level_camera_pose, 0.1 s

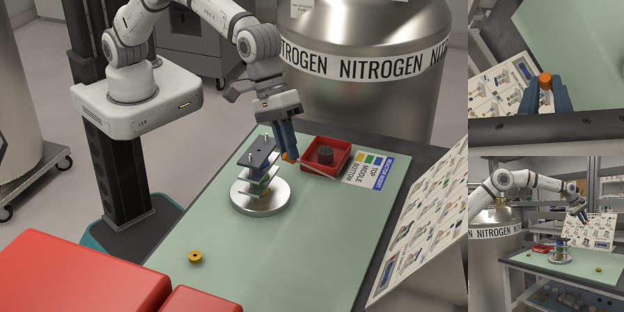R 78 656 943, 23 86 -46, -46 51 73, 16. Base. Camera 900, -3 57 82, 100 5 0
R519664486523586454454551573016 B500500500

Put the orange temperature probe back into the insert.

R518660490517585449443550565009
